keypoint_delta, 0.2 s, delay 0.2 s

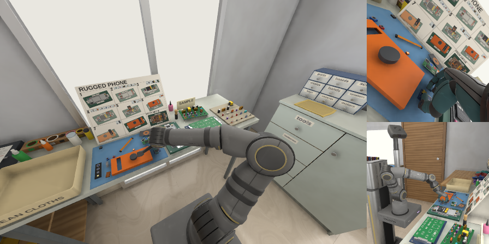R -140 496 388, 0 100 0, -41 0 91, 5, tips 15 27 91, 15 52 91, 6 37 63. Base. Camera 1351, 0 63 78, 100 0 0

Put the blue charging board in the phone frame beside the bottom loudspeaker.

R500502500498500503502500495t500506500i500496501m500499500 B500500500
